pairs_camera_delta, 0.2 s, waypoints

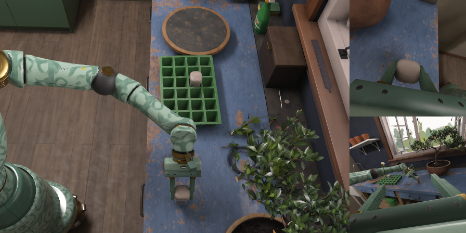R -430 233 738, 90 -30 31, 41 80 -44, 110. L 23 251 1073, -2 97 24, -100 0 -6, 48. Camera 1995, 4 -52 -85

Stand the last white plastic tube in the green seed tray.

R: position x=+0 y=+0 z=+0 | L: position x=+0 y=+0 z=+0 rotation rx=+0.0 ry=+0.0 rz=-0.1 grip=-11
